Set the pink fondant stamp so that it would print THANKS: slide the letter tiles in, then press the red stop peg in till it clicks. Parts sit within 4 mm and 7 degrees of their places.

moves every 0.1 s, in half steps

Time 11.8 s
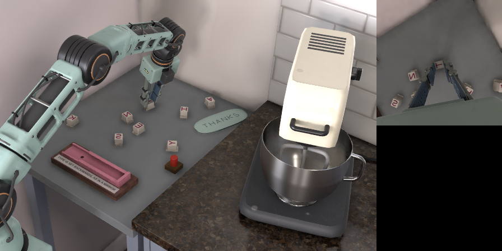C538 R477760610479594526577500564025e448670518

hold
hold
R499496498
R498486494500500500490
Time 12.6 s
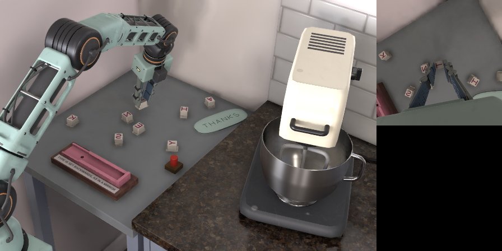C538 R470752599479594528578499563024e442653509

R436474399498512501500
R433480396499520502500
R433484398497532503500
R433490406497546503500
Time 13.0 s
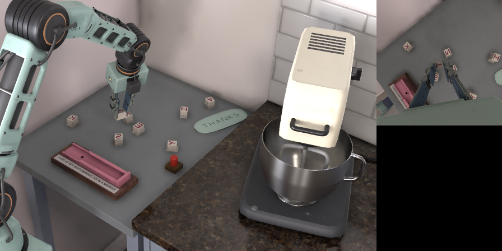C538 R456746578484594531587499550024e430633491

R438494417497558503500
R447496433499562502500
R457498447499564502500
R464498460496564501500
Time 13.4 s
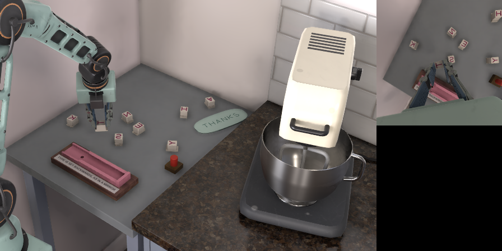C538 R445745562498594535600500505024e415623476

R469500469498564501500
R472502474499564502500
R475500478501564502500
R478500481501562502500
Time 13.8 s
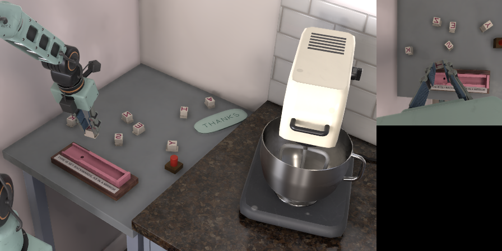C538 R439745556514594531591500459024e406621471

R479502483499564502500
R482504486498566501500
R484504488498566501500
R484502488500566500500e469508523
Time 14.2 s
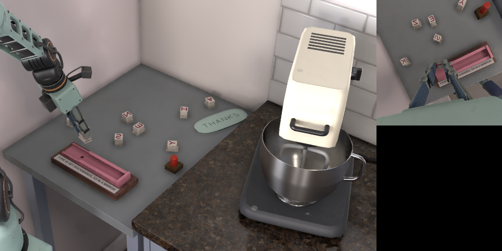C538 R434745553527594520561500421024e401621473

R485502490500566500500e466510528
R485502492500566500500
R488504493500566500500
R488504495501566502500
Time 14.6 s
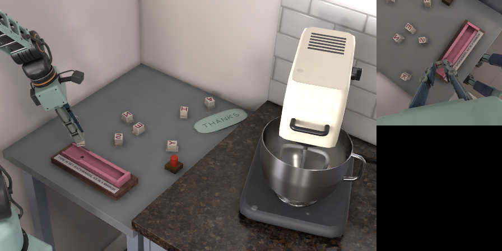C538 R431745551534594505516500401024e394624480

R490506494501566502500
R492506494500566500500
R493506496500564500500
R493508498500560500500
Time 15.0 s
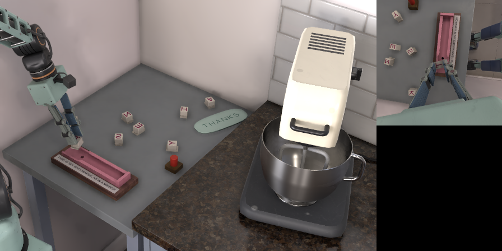C538 R429747549532594488466500406024e389628488

R495510497500550500500
R497510497500534500500
R498508499500520500500
hold
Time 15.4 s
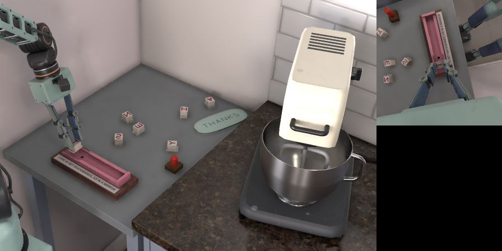C538 R428749549527594480441500419024e387631494

R500502500500502500500
hold
hold
hold
R503504497
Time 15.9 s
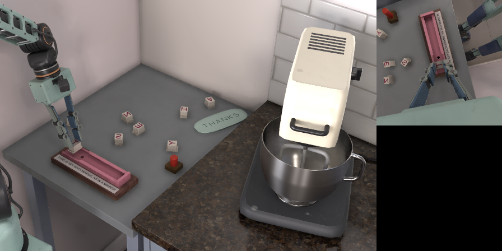C538 R428749549527594480440500420024e387632495

R506508492
R508510492
R507508494500498500500
R505510497
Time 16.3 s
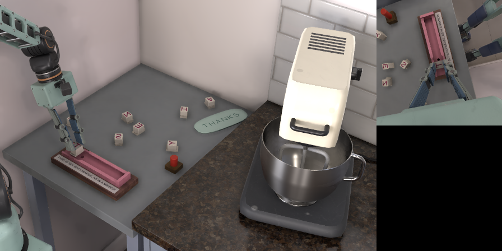C538 R430751547527594480441500420024e388632495

R504510499
R504512499
R503512497
R509514494
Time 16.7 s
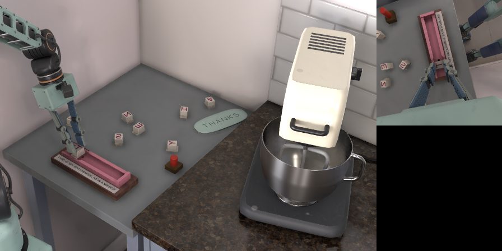C538 R430752547527594480441500419025e388632496

R515512488
R525510479
R537508469
R549508460
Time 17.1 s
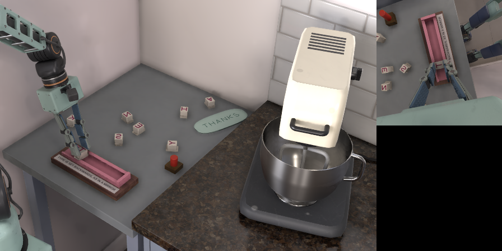C538 R435753544527594481441500419025e390631494

R561506450
R575504441
R578504436
R560502455498500499504
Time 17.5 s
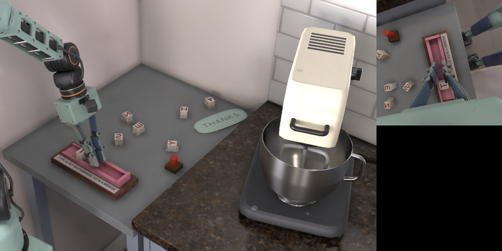C538 R448754534527594480441500419015e395629491

R543500468
R521500484
R503500497499500498500
hold
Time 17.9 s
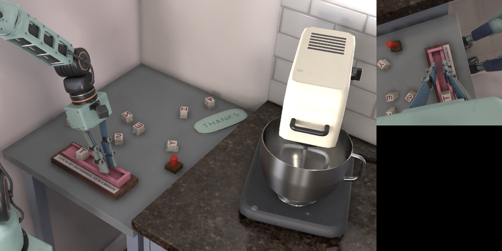C538 R453754530527594480441499419018e397628490

hold
R486494510500500500522
R471488522
R454488537
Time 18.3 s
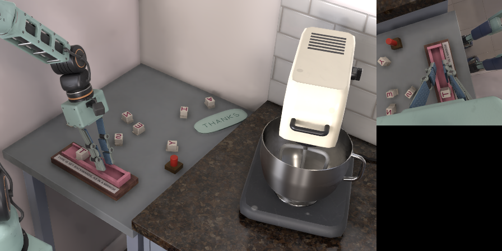C538 R450753532527594480441500419026e396628490

R440492547500502500500
R440498547
R450504538
R462508529
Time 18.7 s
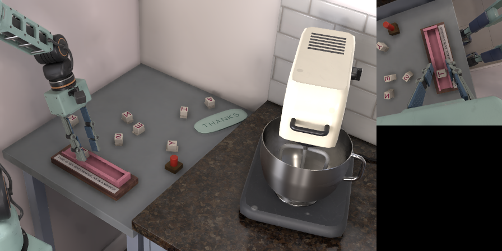C538 R438752542527594479440500420040e391630493

R473508522
R483506513502500499500
R489506507
R495504503500500500500
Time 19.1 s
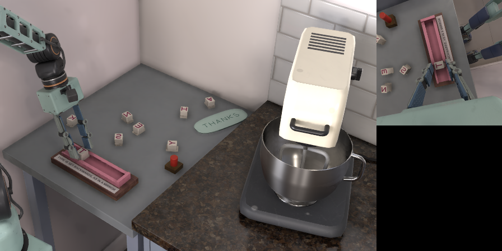C538 R434754545528594480440500420040e389632495

hold
hold
hold
hold
R500500500500500500478
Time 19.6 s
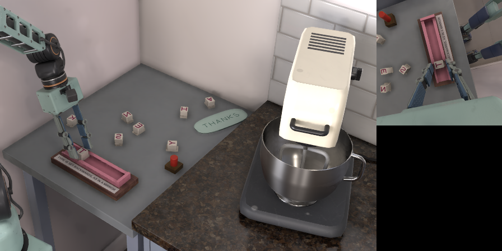C538 R433754545528594479440500420040e389632496

hold
hold
hold
hold
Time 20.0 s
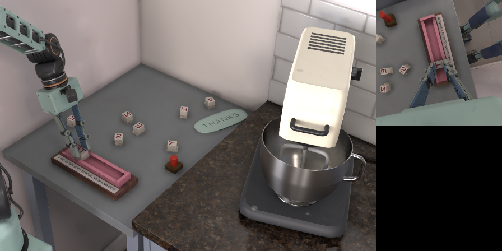C538 R433754545528594479440500420025e389632496

hold
R505500497
R512500491500500500490
R523502484
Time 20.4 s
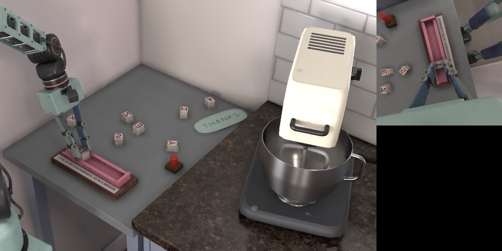C538 R435754544528594479440500420025e389632495

R531502477
R539502469
R548502464
R550502462
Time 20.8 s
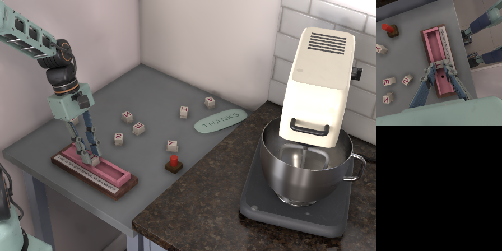C538 R443754538527594480440500420025e393630493

R550502462
R550502462
R550500464
R545500467
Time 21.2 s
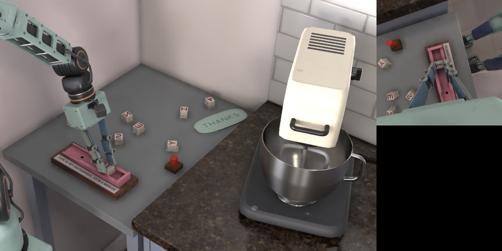C538 R454754530527594479440500420025e397628491

R534500474
R524500481
R513500488
R507500494
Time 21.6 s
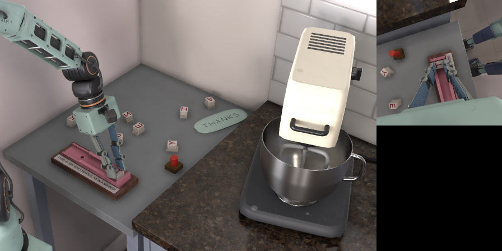C538 R460754526527594480440500420025e400628490

hold
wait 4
R500500500500500500519
hold
hold
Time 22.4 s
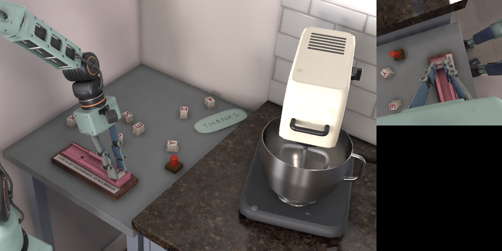C538 R460754525528594480440500420025e400628490

hold
hold
hold
hold
hold
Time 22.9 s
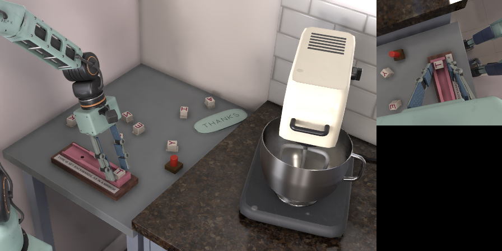C538 R460754525528594479440500420044e400628490

R501494502
R502482506
R510468522500496500500
R524456550498490499500
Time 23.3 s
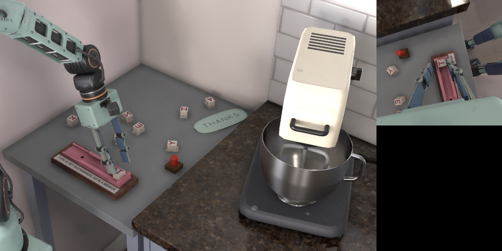C538 R462748529528594480442500419044e400627488

R538454579497484497500
R545462598497480495500
R549474607496478493500
R550484609498478492500
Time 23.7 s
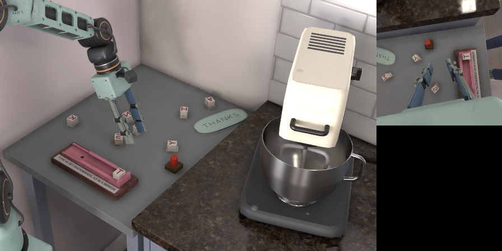C538 R471741551534592482455499411044e402632499

R552492608498478492500
R552496610498478494500
R553502612500478494500
R552506610500478492500
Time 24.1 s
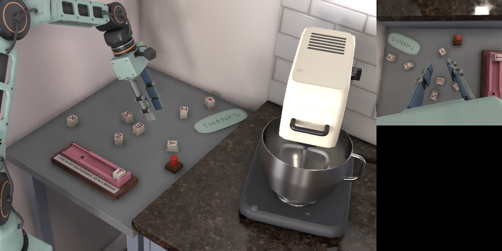C538 R483741575541590486470499405044e407645514

R552512610500476492500
R552520610502476493500
R552530600502480493500
R544540586502482493500
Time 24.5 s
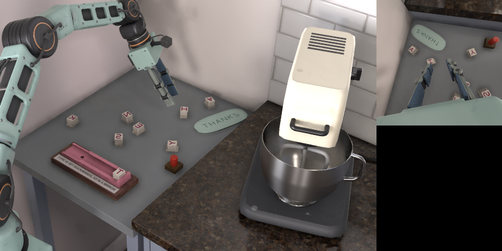C538 R493747597546588492485499401044e417663527

R533538562502486493500
R518530530
R507516511
R503506503502498499500
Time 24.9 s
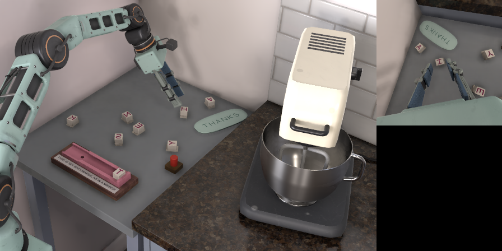C538 R497752603548587495490500401044e422673531

hold
hold
hold
hold
R506506498
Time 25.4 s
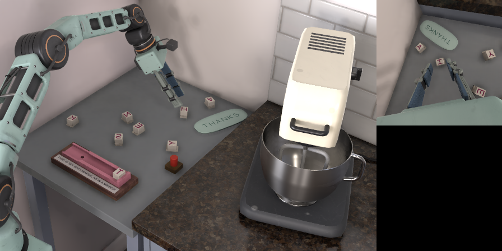C538 R497752604548588495490500400044e422673531

R510516497
R514526496500498500500
R516528498
R516524498
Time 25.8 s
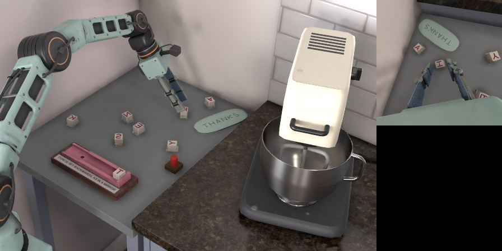C538 R500757603548587496491500400044e423675531

R510518499
R506512498
R504508499
hold
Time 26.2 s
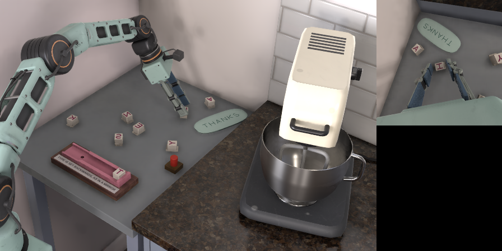C538 R502760603548588496491500400044e424677532

hold
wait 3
R501500502500500500474
hold
R500500500
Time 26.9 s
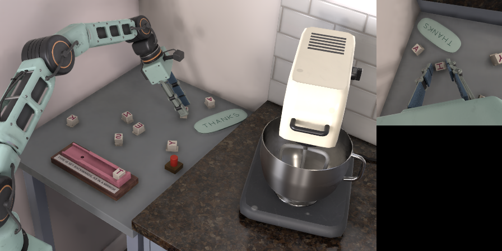C538 R502760603548588496491500400037e425677532

hold
hold
hold
hold
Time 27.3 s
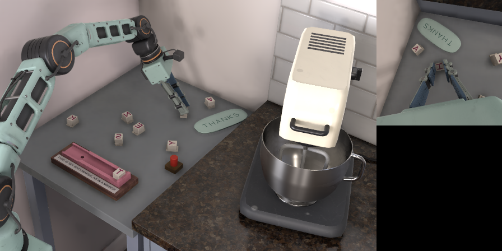C538 R502760603548588496491500400025e424677532

R500500500500500500490
R499494498500498500500
R497486497500496500500
R484472486501484504500
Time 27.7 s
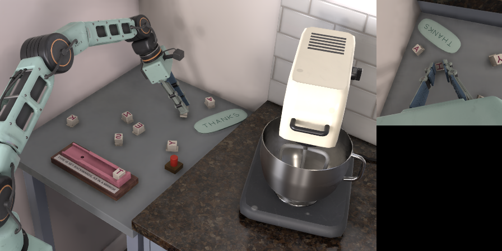C538 R501759602548588497493500400024e424675531

R465462470500464508500
R449458456499450511500
R443468451497442511500
R441478450494440510500
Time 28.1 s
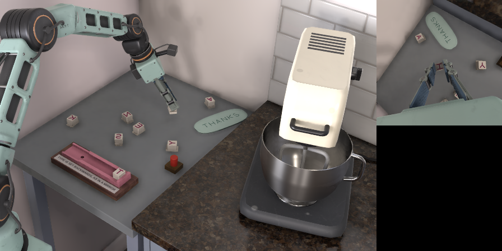C538 R492751594541590513528501404024e419651517

R440482448494440510500
R438486448494438508500
R441490450493438506500
R441490452493438506500
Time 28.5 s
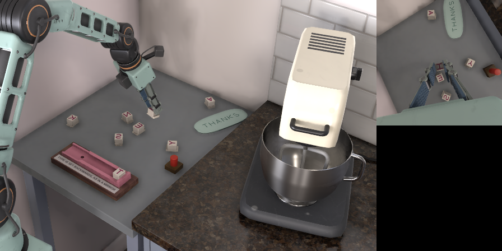C538 R479747583528593526568500427024e422636499

R443492451495438503500
R443494451497438503500
R441496452497438503500
R441496452498436501500
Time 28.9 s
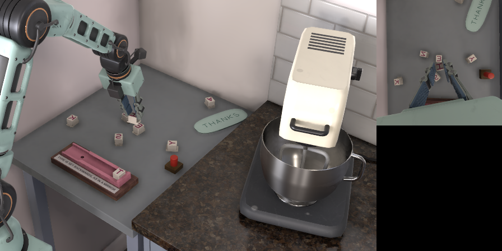C538 R466745573512593534594500466024e426628484

R442498453500436500500
R444500453501438502500
R444502453501438502500
R442502453503436503500
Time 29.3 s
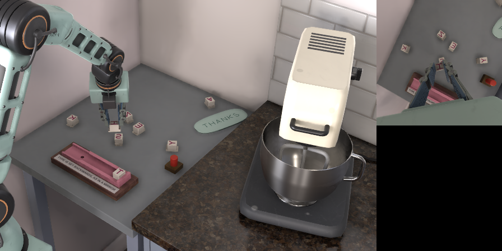C538 R453744562496593537599499513024e427625472

R442504453505436503500
R444506455507436504500
R445508457508438506500
R445512459506440509500e537510482
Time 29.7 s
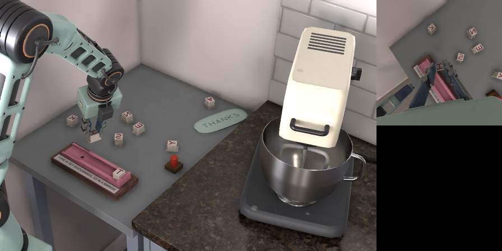C538 R441745552476590536582499557024e431624465

R450516462506444509500e544514488
R464516472504458507500
R480512487503478503500
R493508496501492502500
